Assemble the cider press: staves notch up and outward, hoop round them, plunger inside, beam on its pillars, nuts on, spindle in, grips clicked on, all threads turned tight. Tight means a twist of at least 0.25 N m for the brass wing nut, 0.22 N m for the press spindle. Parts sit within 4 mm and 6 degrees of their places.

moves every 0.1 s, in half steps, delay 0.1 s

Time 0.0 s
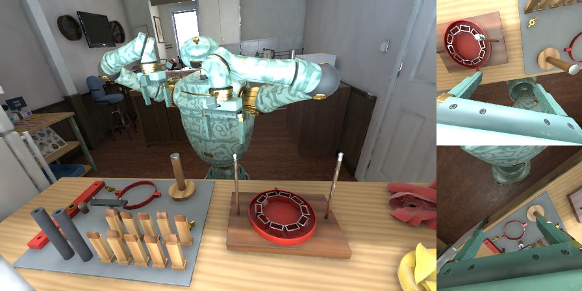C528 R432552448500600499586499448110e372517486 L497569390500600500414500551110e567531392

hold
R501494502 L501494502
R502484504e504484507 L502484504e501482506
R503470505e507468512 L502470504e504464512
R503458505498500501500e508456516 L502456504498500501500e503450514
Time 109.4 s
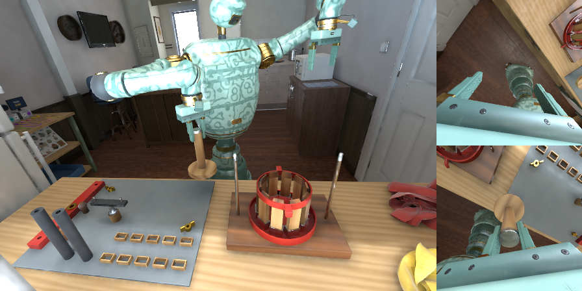C528 R479572410499600500415500447033e407523415 L600532459500600500411500455110e627488525

R613432512499508498500
R601438512499508498500
R587446510499508498500
R561462508
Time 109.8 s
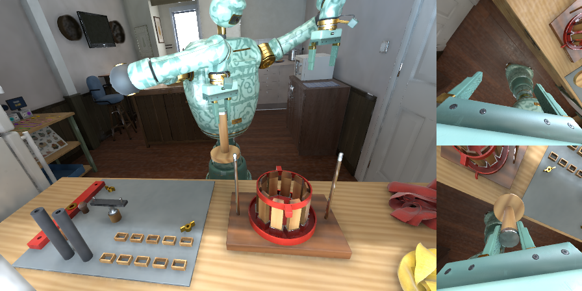C528 R499560412500600500412500452033e425519407 L600532459500600500411500455110e627488525

R537476505500502500500
R517488502500502500500
hold
hold
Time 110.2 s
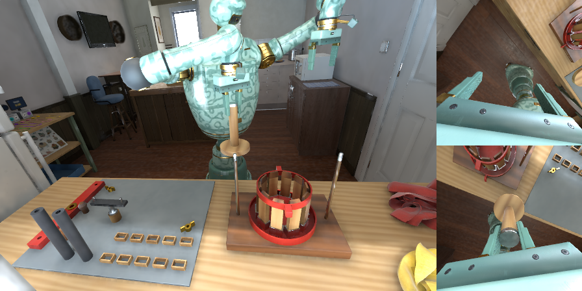C528 R507556413500600500411500454033e436516404 L600532459500600500411500455110e627488525

hold
hold
hold
R498498501
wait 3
B501500501
B504499502
B508498505
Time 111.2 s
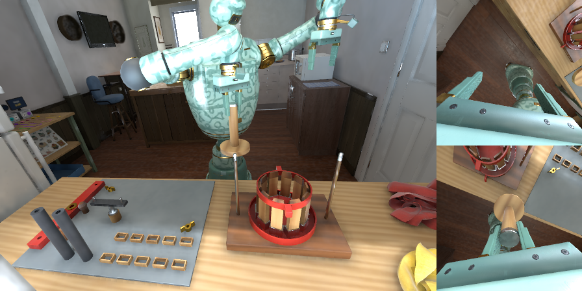C528 R507556413500600500411500454033e436516404 L600532459500600499411500455110e627488525

R499498498 B512497508
B515496510
B519495512
B522495514
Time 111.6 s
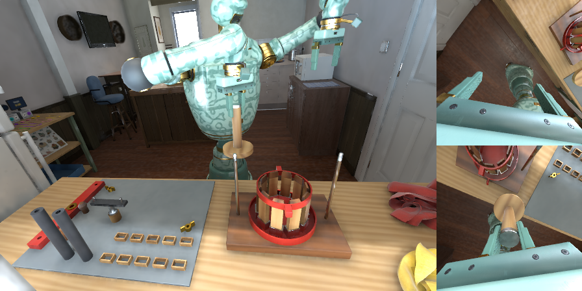C528 R510556407500600500412500452033e441516396 L603532456500600499412500453110e629488522

B524495516
B526494517
B527493517
B527494517
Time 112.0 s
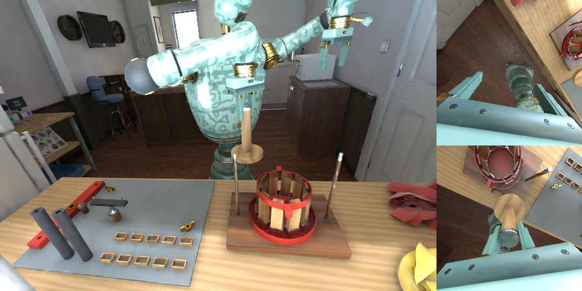C528 R517556399500600500415500448033e447516386 L608532452500600499414500449110e630488519

B527494517
B526494517
B525494516
B523495514
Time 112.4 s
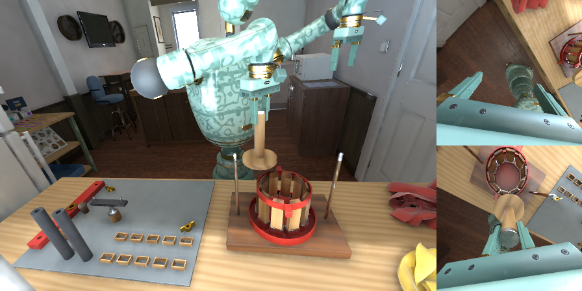C528 R527556387500600500418500443033e459516369 L615532445500600500417500444110e634488513

B520495513
B516496511
B513497508
B509498505
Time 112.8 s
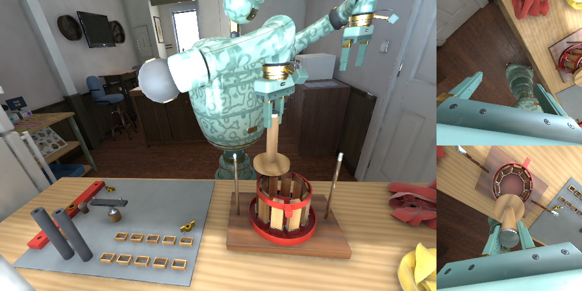C528 R534556380500600500420500440033e466516360 L619532441500600500419500441110e636488510

B505499503
hold
hold
hold
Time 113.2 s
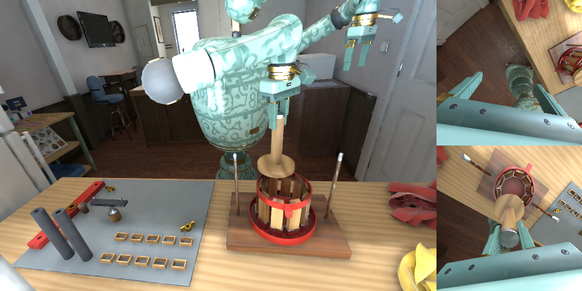C528 R536556379500600500420500440033e467516359 L620532440500600500419500441110e636488510

hold
hold
R502498483
R505498463
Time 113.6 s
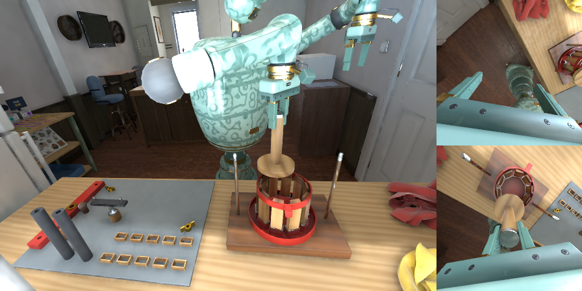C528 R535556379500600500420500440033e467516359 L620532440500600500419500441110e636488510

R508498442
R510498429
R507498440
R504500461
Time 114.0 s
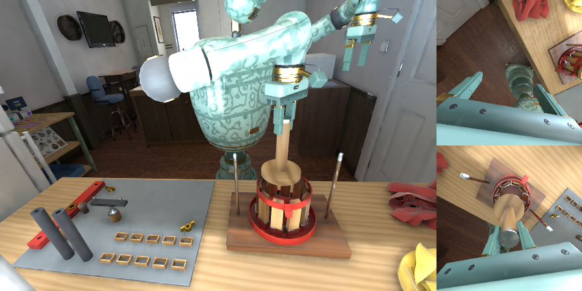C528 R537556366499600500420500440033e466514359 L620532440500600500419500441110e636488510

R502498483
hold
hold
hold
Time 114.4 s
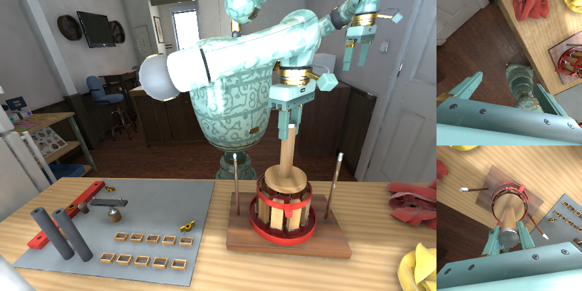C528 R538556362500600500420500440033e466514359 L620532440500600500419500441110e636488510

hold
R497512499502500499500
R496530500504500498500
R496556500
R498574501
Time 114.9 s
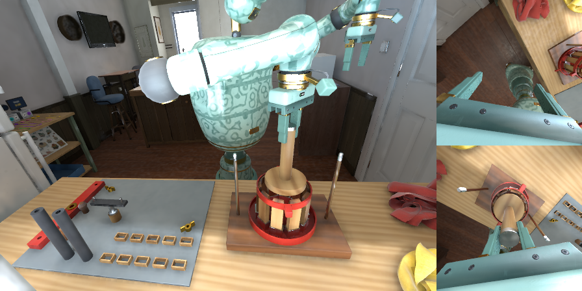C528 R537559362500600501420501440033e465516359 L620532440500600500419500441110e636488510

R498582501
R498582501
R498572501
R498558501
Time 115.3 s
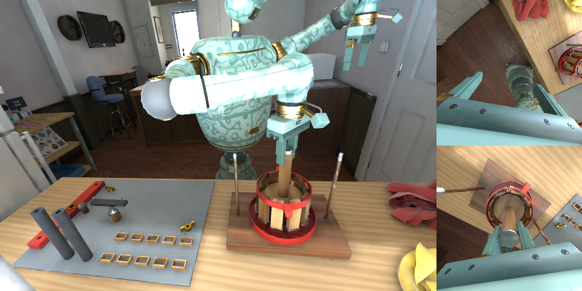C528 R537579362500600502420501440033e464528359 L620532440500600500419500441110e636488510

R499546503
R499538503
R498530501
R500522500
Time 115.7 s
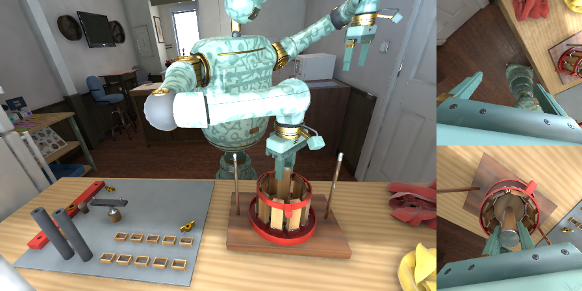C528 R537589362500600502420501440033e464533360 L620532440500600500419500441110e636488510

R500512500
hold
hold
hold
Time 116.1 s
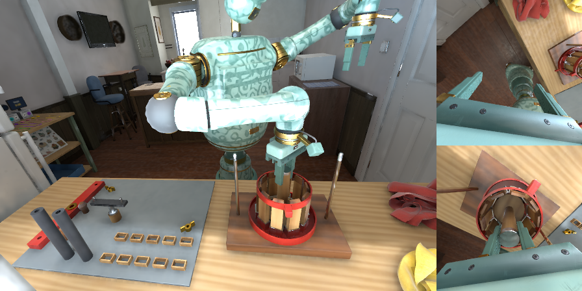C528 R537591362500600501420501440033e464534360 L620532440500600500419500441110e636488510

R498502501500500500522
hold
hold
hold
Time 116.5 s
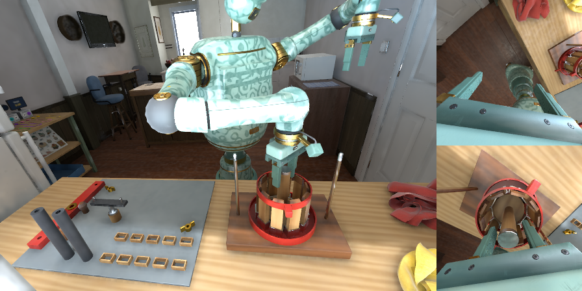C528 R537592362500600501420501440055e464534360 L620532440500600500419500441110e636488510

R500496500
R500478500
R500456500
R496420500500502500500
R485396497501504502495
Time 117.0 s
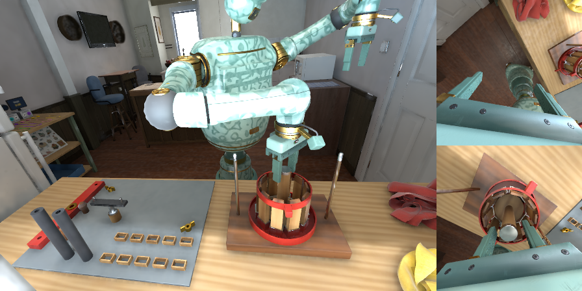C528 R537585362500600501420501440055e464531359 L620532440500600500419500441110e636488510

R456408485500512500500
R422438473500520500500
R394474463500526500500
R378502458501530502500
